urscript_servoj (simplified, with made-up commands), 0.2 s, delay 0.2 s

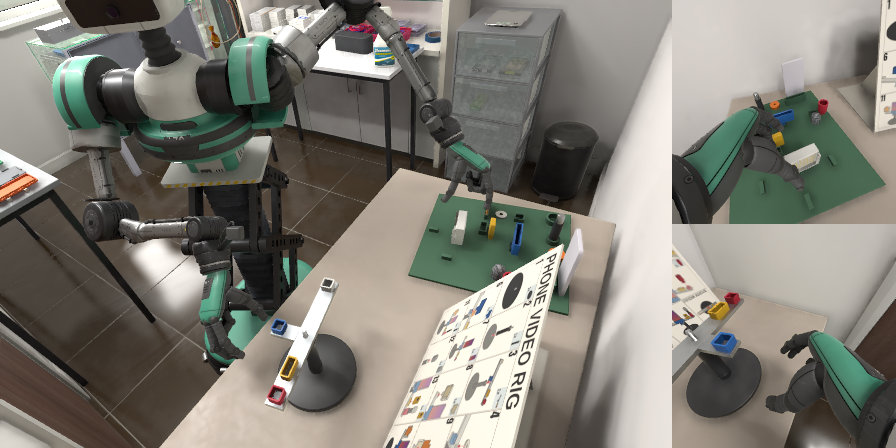R joints 46 -2 -68 90 -3 -77 106, 486 198 82, 21 54 -82, 93 -36 0, 72, tips 15 3 124, 24 90 126, 6 91 125, -10 40 66, -21 39 60. L joints 63 144 -107 114 119 -1 26, 158 657 116, 45 -15 -88, -34 -94 -1, 56, tips 15 3 124, 15 -92 125, 6 -43 74, -10 -40 66, -21 -39 59. Torso joints 268. Base. Camera 869 474 721, -72 -14 -68, -7 99 -12
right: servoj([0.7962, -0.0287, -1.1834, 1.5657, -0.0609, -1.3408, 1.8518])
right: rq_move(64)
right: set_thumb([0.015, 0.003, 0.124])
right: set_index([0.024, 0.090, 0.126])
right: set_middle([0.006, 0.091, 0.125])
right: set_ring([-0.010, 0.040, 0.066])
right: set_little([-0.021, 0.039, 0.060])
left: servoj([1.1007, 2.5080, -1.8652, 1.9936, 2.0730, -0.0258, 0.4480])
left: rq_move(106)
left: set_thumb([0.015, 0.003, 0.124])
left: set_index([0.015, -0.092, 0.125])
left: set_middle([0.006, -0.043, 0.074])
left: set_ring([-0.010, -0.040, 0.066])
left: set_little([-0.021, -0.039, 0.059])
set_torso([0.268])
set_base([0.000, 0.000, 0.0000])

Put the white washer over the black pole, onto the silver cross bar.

right: servoj([0.7970, -0.0290, -1.1829, 1.5660, -0.0606, -1.3420, 1.8513])
right: rq_move(63)
right: set_thumb([0.014, 0.004, 0.124])
right: set_ring([-0.009, 0.040, 0.066])
right: set_little([-0.021, 0.039, 0.059])
left: servoj([1.1286, 2.5603, -1.7672, 1.8636, 2.7265, -0.3340, -0.3889])
left: rq_move(150)
left: set_thumb([0.015, -0.007, 0.121])
left: set_index([0.016, -0.077, 0.108])
left: set_little([-0.022, -0.039, 0.058])
set_base([0.000, 0.000, -0.0003])
